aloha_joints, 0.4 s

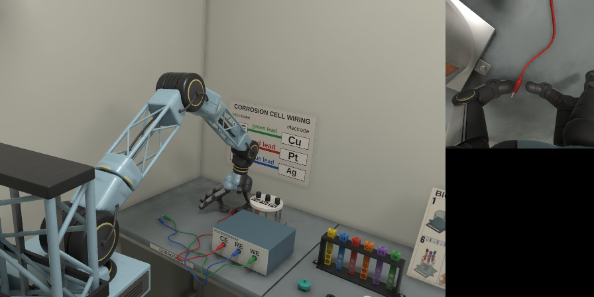R joints 1 52 -8 79 16 54 -130, 840 -48 810, -4 12 -99, -40 91 13, 21, tips 0 -23 158, 30 125 157, 0 21 161, -30 125 157. Torso joints 434. Base. Camera -601 -666 1597, 86 40 -31, 44 -90 5
[0.019, 0.902, -0.134, 1.381, 0.272, 0.938, -2.264, 0.13, 0.000, -0.023, 0.158, 0.030, 0.125, 0.157, 0.000, 0.021, 0.161, -0.030, 0.125, 0.157, 0.434, 0.000, 0.000, 0.000]

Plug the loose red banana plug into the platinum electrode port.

[0.021, 0.909, -0.132, 1.381, 0.272, 0.930, -2.266, 0.13, 0.000, -0.023, 0.158, 0.030, 0.124, 0.157, 0.000, 0.020, 0.160, -0.030, 0.124, 0.157, 0.434, 0.000, 0.000, 0.000]
